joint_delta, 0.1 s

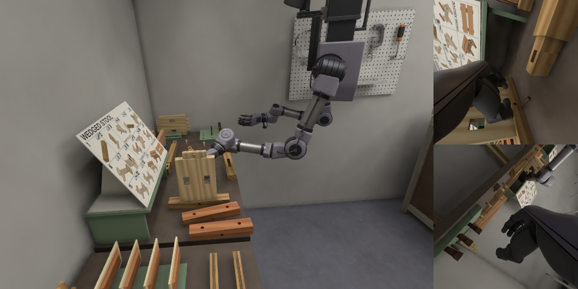R joints -13 5 117 76 -33 -160, 513 -172 922, 100 -6 5, 6 100 -4, 36, tips 15 21 124, 23 73 126, 5 73 125, -13 73 122, -33 73 109. L joints 13 12 81 -42 -66 19, 520 507 870, -16 66 -73, -91 -38 -14, 11, tips 15 -28 108, 22 -65 110, 5 -43 74, -11 -40 66, -27 -38 60. Torso joints 624. Base. Camera 141 1292 1416, 33 -85 -40, -94 -33 -5

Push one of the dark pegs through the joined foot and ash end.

R500500500500500500499t500500500i500500500m500500500r500500500l500500500 L498497464484527530501t500500500i500500500m500500500r500500500l500500500 B500500500
